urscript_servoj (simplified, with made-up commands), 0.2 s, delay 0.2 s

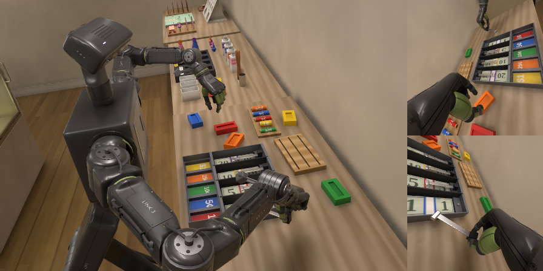R joints 79 62 -89 108 82 -46 0, 479 -206 93, 0 -1 -100, 68 73 0, 5, tips 15 32 124, 16 59 126, 7 45 62, -10 43 56, -22 41 51. L joints 61 97 -60 121 112 -56 -32, 354 338 183, 0 -1 -100, -63 78 0, 14, tips 15 -26 124, 16 -68 125, 6 -43 74, -10 -41 66, -21 -39 60. Torso joints 453. Base. Camera 249 -911 847, 3 85 -53, 99 -12 -12
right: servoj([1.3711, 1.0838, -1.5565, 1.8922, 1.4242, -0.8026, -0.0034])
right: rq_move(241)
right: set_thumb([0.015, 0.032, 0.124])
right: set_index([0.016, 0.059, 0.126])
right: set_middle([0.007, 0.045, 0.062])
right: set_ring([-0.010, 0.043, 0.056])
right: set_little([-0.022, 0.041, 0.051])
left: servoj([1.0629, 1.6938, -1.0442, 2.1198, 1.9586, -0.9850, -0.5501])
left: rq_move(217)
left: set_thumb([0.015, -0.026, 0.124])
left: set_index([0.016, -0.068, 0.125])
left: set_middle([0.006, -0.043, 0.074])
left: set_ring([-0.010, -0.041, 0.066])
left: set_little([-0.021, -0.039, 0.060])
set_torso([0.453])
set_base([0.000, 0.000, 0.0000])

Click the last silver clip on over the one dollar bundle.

right: servoj([1.3626, 0.9192, -1.5381, 1.7617, 1.6294, -0.8500, -0.3633])
right: rq_move(255)
right: set_thumb([0.017, 0.050, 0.118])
right: set_index([0.019, 0.041, 0.118])
right: set_little([-0.021, 0.041, 0.051])
left: servoj([1.0626, 1.6947, -1.0450, 2.1202, 1.9594, -0.9838, -0.5512])
left: rq_move(216)
left: set_index([0.015, -0.067, 0.125])
left: set_middle([0.006, -0.044, 0.074])
set_base([0.000, 0.000, 0.0001])
